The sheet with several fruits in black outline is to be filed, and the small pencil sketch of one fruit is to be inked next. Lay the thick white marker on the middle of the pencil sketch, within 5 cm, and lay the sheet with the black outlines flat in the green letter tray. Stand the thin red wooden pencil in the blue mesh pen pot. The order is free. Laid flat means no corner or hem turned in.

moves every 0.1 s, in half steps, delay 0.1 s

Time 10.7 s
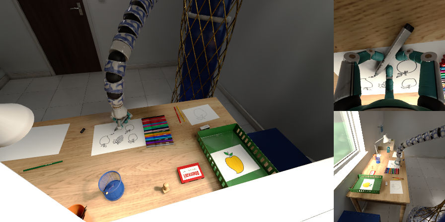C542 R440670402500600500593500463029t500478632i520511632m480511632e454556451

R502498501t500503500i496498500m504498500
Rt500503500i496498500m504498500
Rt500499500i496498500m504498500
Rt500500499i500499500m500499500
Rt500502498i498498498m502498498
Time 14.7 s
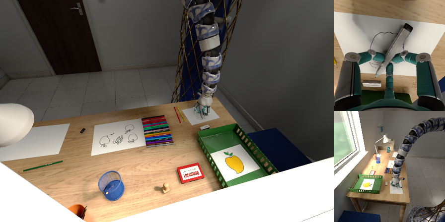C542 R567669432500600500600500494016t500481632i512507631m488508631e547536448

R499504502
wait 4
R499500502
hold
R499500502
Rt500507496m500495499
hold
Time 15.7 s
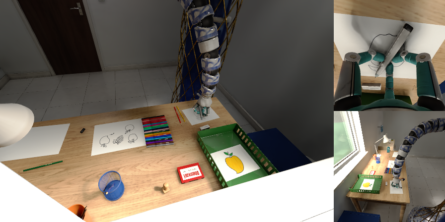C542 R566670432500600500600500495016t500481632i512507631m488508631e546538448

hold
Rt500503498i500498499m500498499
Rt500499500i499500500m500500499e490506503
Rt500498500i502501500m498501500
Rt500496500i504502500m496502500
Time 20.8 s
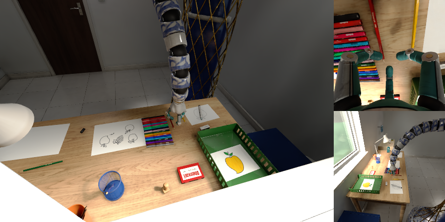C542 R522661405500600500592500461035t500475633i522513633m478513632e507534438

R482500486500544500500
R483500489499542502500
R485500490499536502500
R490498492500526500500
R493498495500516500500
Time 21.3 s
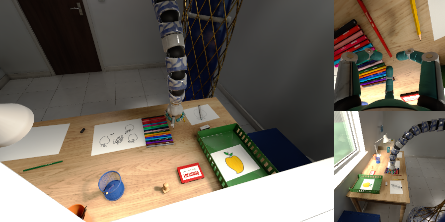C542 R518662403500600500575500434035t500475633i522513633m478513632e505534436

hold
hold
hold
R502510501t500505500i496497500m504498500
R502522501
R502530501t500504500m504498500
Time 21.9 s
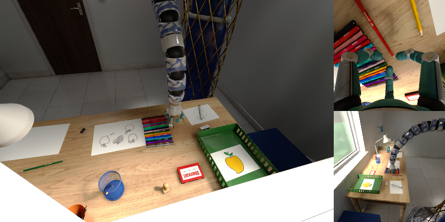C542 R517662402500600500572500431033t500476633i521512633m479512632e505535435

R503530503t500501499i498499499m502499499
R501526503t500501500i499500500m501499500
R499522502t500500499i497499498m502498499
R500520500t500499500i500501500m499500500
R500518500t500500501i500500501m500500501
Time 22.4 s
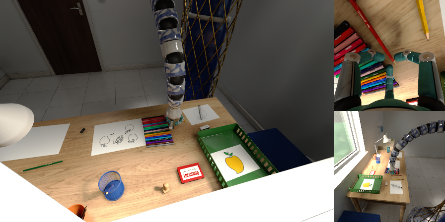C542 R517668402500600501572501431024t500480632i517510632m483510632e504542436

R502512501
R502506501
hold
hold
Rt500505500i496498500m504498500
hold
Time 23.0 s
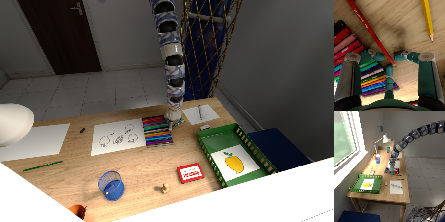C542 R517671402500600500572500431023t500480633i517510632m483510632e504544436

Rt500504500i496498500m504498500
Rt500504500i496498500m504498500
Ri496498500m504498500
Rt500504500i496498500m504498500
Rt500504500i501500500m504498500
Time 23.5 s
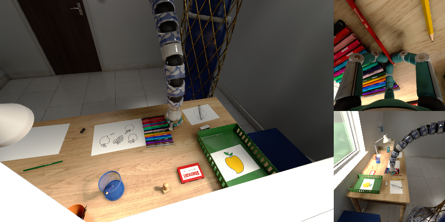C542 R517671402500600500572500431010t500487632i511507632m489507632e504544436

Rt500504500m504498500
Rt500505500m504498500
Rt500504500m504498500
Rt500505500m504498500
Rt500500499m501500499
Rt500502498i496498498m503498497
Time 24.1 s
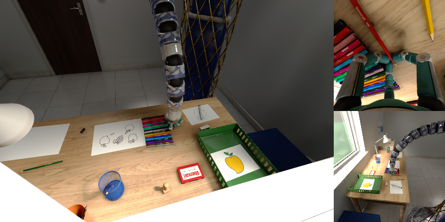C542 R516670402500600500572500431005t500493633i513508633m493504633e504544436

Ri495497497m504498497
Rt500503498m504498497
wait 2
R504492501
R504484501
R503476499
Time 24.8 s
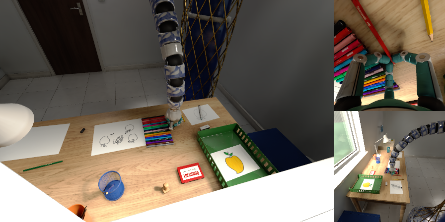C542 R517670402500600500572500431004t500492632i512507632m493504632e504544436

R499468491498500499500
R495458474496500500500
R489448457489502500500
R479444434481506499500
R466444413470510499500
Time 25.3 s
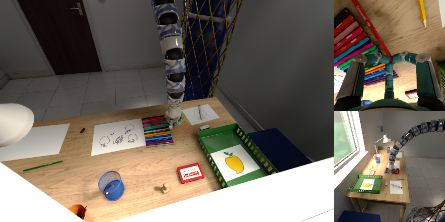C542 R516662396500600496572497430004t500492632i512507632m493504632e504537435

R456444401464510499500e471462493
R454440394460510499500e463468500
R451438395460512499500e457482511
R453434397460512499500e465482506
R452438404461510500500e458494513
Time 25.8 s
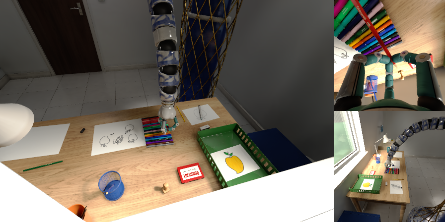C542 R505649373499595469565477428004t500492632i512507632m493504632e498528434

R456438410461510500500e458502520
R454440415461510500500e454520529
R453438417461510500500e448536538
R452434414461510500500e449556547
R450430415461510500500e456562547
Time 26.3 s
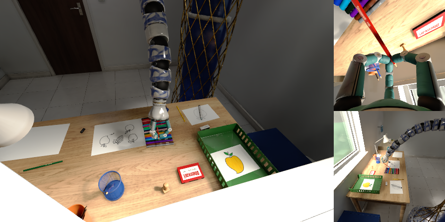C542 R495635352496583444560457432004t500492632i512507632m493504632e489529438

R446430420461510500500e464568546
R443426421461510500500e476570540
R441424421460512499500e487574532
R437420421457512500500
R434420427457512500500
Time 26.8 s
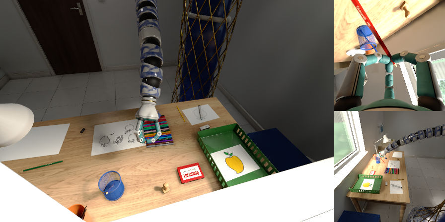C542 R483618333492564424554439443004t500492632i512507632m493504632e482541445

R433422435457512500500
R437424441459512501500
R448436451463510500500
R457446461470510501500
R464454471473508502500
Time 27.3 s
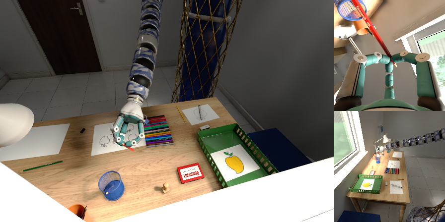C542 R469602319486540410550424458004t500492632i512507632m493504632e482553447

R467456474476508501500
R473468481480506501500
R482474486485504500500
R491484494489504500500
R494490498
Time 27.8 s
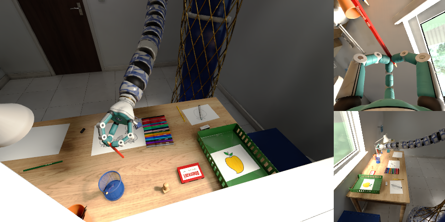C542 R462593313482526405548418468004t500492632i512507632m493504632e484560445

R496490499496502500500
R493490497495502502500
R494490498493502502500
R495488496
R495490496496502500500
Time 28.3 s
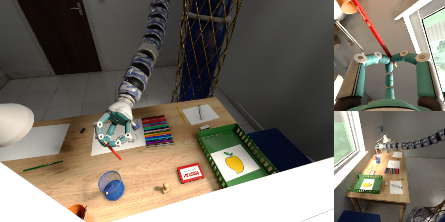C542 R461592312481522404548417471004t500492632i512507632m493504632e486563444

R494498498496502500500
R496502499
R494490498494502500500
R497478497494502500500
R505480493496498500500e517482485
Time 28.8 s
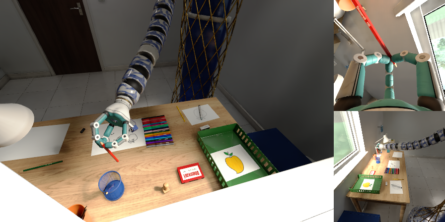C542 R459592311480520404548416473004t500492632i512507632m493504632e487564443

R505484493496498500500e516472481
R498484495496502500500e519464480
R484472498491506501500e517460479
R474466494487508499500e510450470
R469462492483508500500e500442463
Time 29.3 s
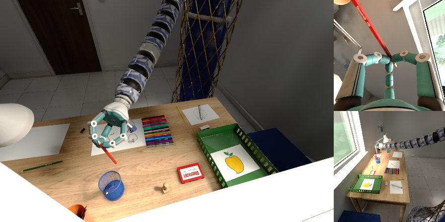C542 R458587309480515403548415477004t500492632i512507632m493504632e490559439

R477474493487506499500
hold
hold
hold
R503496503
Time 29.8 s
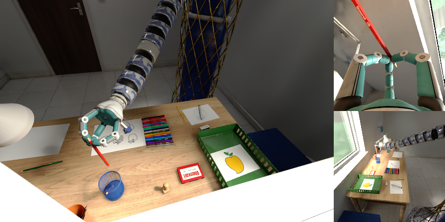C542 R454583307477509403547414481004t500492632i512507632m493504632e490551434

hold
hold
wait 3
R503500503
hold
hold
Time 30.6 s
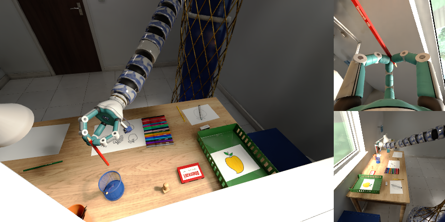C542 R454583307476509403547414481004t500492632i512507632m493504632e490552435

hold
hold
R501502503e497504501
R501512503e498514499
R501524503e499526497
R503538503e499536497
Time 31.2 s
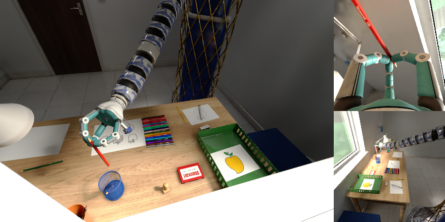C542 R454585308477509403547414481004t500492632i512507632m493504632e490553435

R503548503e497536492
R501556503e493528484
R502556501e493530484
R502552501e495540491
R499546502e497546497
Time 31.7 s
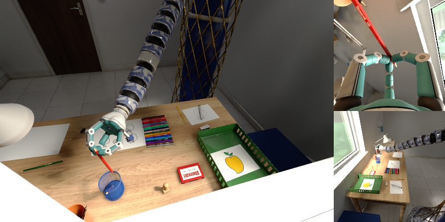C542 R454597308477509403547414481004t500492632i512507632m493504632e490561433

R501546503e498552499
R501548503e498550499
R501550503e498552499
R501550503e498554499
R503552503e496554499
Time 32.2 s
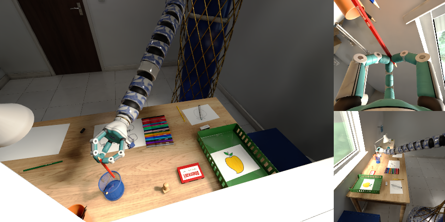C542 R454609308477509403547414481004t500492632i512507632m493504632e490572433

R504548501e496548499
R501544503e498548499
R501544503e498550499
R501548503e496550499
R501548503e497548497
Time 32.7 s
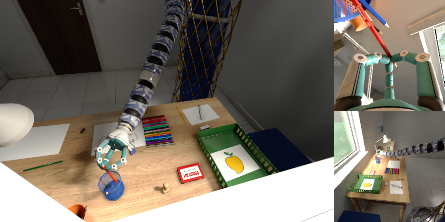C542 R454620308477509403547414481004t500492632i512507632m493504632e490584433

R501548503e498550499
R504548501e498552499
R504544501e499556502
R501536503e503562510
R501522503e503548510
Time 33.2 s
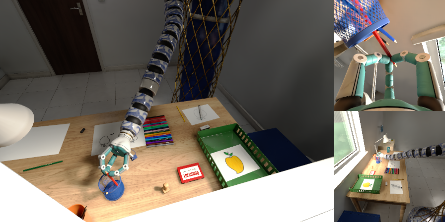C542 R454631308477509403547414481004t500492632i512507632m493504632e490595433

hold
hold
R503502503
hold
hold
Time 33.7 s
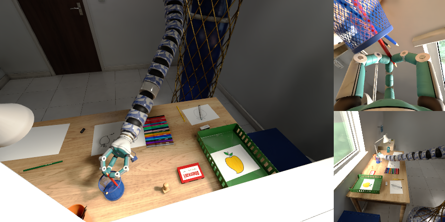C542 R454633308477509403547414481004t500492632i512507632m493504632e490602435

hold
hold
Rt500499499i498499499m501500499
Rt500493500i502501500m495503500
Rt500489501i504502501m491506501
Rt500490501m491506501
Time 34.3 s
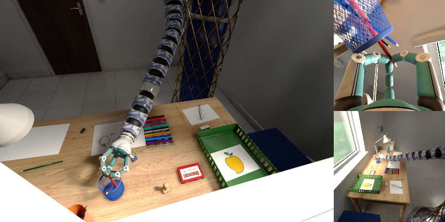C542 R454633308477509403547414481009t500488632i513508632m490505632e490602435

Rm495503501
R501498503t500498500m498501500
hold
hold
hold
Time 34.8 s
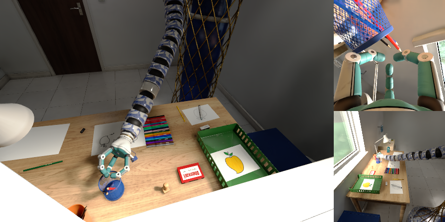C542 R454633308477509403547414481022t500481633i516509633m484509633e490602435

hold
hold
R502496505
R503494514
R506488524e505540536
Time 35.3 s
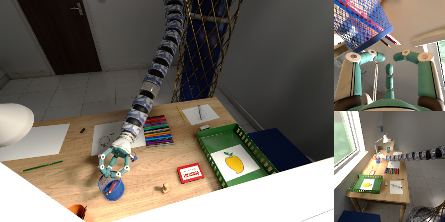C542 R454633308477509403547414481022t500481633i516509633m484509633e490602435

R507484531e505542543
R511478532e505534543
R511484537e504530545
R511478539e504518545
R510482540e506508543
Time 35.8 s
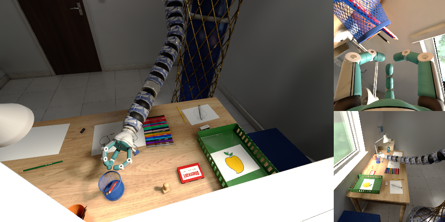C542 R456631315477509403547414480022t500481633i516509633m484509633e491612445

R511474539e508496540
R511478543
R510476545
R513474544
R513474544
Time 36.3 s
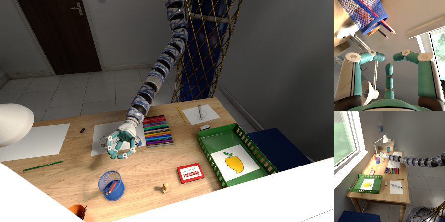C542 R457626324477509403547414481022t500481633i516509633m484509633e493612455

R512472541
R508476540
R507484526
R507492514
hold
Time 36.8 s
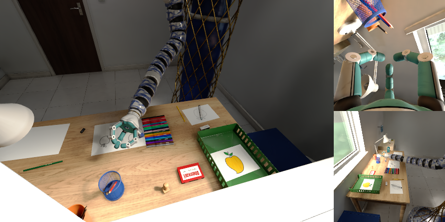C542 R460622332477509403547414481022t500481633i516509633m484509633e488611465

hold
hold
R502498501
R501500503t500505500i496498500m504498500
R496506505503504497500t500506500e507494498
R489512511507508492500i495498500m504497500e499494502
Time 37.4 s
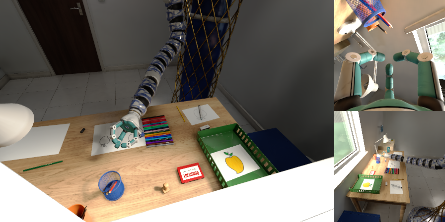C542 R460622332477509403547414481020t500482633i515509633m484509633e487612466

R481520516514512486500t500504500i495497500m504497500e485496505
R473532524521516480500t500504500i496497500m504497500e474500507
R472540528527518476500t500504500i495497500m505498500e469502507
R470546531528520472500t500505500i495497500m505498500e470504499
R471542534528520472500t500505500i495497500m505498500
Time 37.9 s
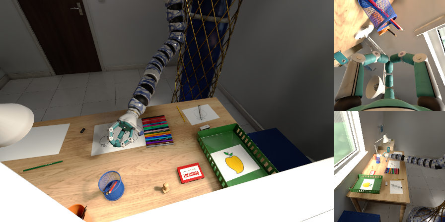C542 R454628336469523408534412467004t500490633i508505633m491505633e484612467

R470542538528520472500t500505500m504497500
R477544541528520472500t500503498i496497497m504498497
R479544543530522473500t500504497i494497496m505497496
R484540545530522473500
R488538547528522472500
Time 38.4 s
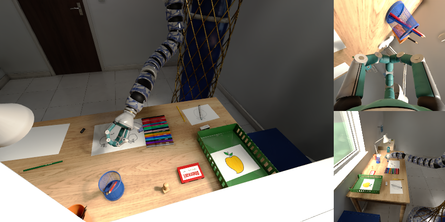C542 R448639345463548421509417445000t500493634i506504634m493504634e480610467

R491538550528522472500
R495538552528522472500
R498538555530522473500
R503536557530522473500
R507534559530522473500
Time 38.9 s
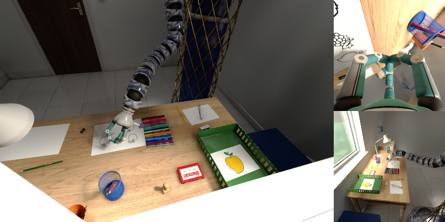C542 R445649356464571439483431430000t500493633i506504634m493504634e477606465

R512534561528522472500t500503497
R515530560528522472500i495498496
R517528560528522472500t500503498
R522522558528520472500t500503498
R523520561530520473500e498470478
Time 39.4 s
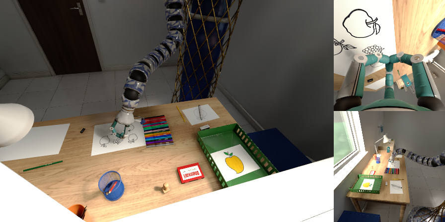C542 R448657370472588462458453422000t500493633i506503634m493504634e475602463

R528516560530522473500e501468477
R530514561530522473500e500470478
R531514562528522472500t500502498e497474481
R532514560528522472500e495480481
R531510553525520475500
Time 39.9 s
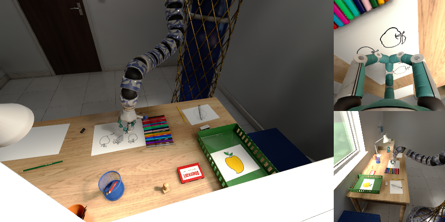C542 R454662384487598485439481423000t500493633i506503634m493504634e473597460

R525506540520516482500
R518502526513510488500
R510500513
hold
R501498503503500499500i495499497
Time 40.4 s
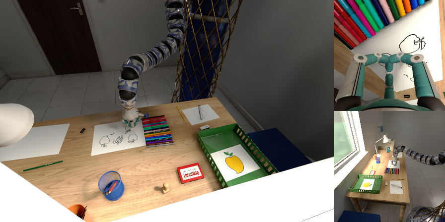C542 R459663393500600499430499429000t500492633i506503634m493504634e472595458

R502498501
hold
hold
R501518503
R501534503
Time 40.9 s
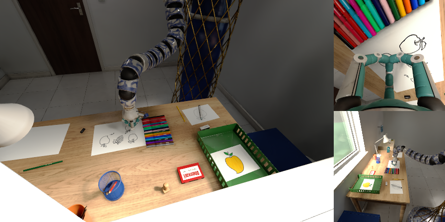C542 R459663393500600500430500429000t500492633i506503634m493504634e473594457

R502540501
R502532501
R502520501
R499512502
R490506498t500503498i495498496m506497496
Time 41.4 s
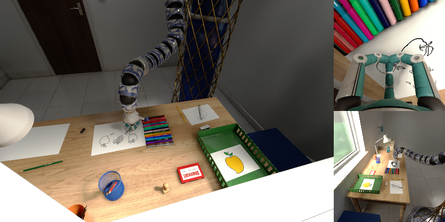C542 R459670393500600500430501429000t500492633i506503634m493504634e474598457

R480504496t500506497i492496495m508495495
R468504494t500506496i491496494m509495494
R461504489t500506497i491496494
R465504475500494500500t500506497i491496494
R474504462500488500500
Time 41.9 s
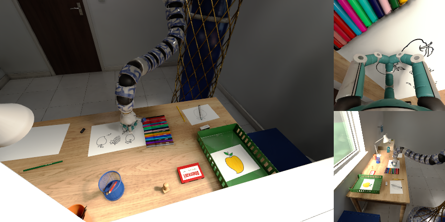C542 R454671392500600500430500429000t500493632i506503632m495503632e474596454

R475504464499476502500t500507497i490495494
R469502479499468502500
R456504502499462502500
R446504517499458502500
R438504527500456500500
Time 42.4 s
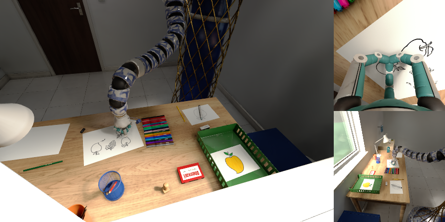C542 R447671386500600500443500418000t500493632i506503633m495503632e473592446

R435504532500456500500m508495494
R440504537500456500500
R448504540500456500500
R456504547500456500500
R462504552500456500500e463518550
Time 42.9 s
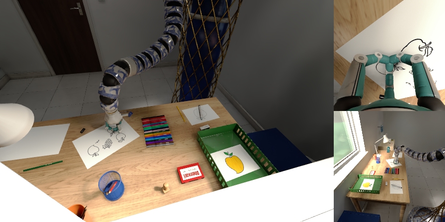C542 R434670392500600500474500404000t500493632i506503633m495503633e463595452

R469504557500456500500e468514554
R473504558502454501500e474508550
R473504558502454501500e476504551
R472504554502456501500e477502547
R471504551500456500500e475500546
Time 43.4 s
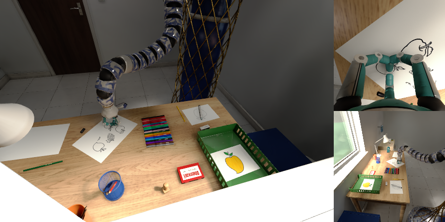C542 R427671404500600500508500400000t500494632i506503633m495504633e455598463

R471504551500456500500e471504547
R474504550502456501500
R472504549502456501500
R474504544500456500500
R473504541500456500500
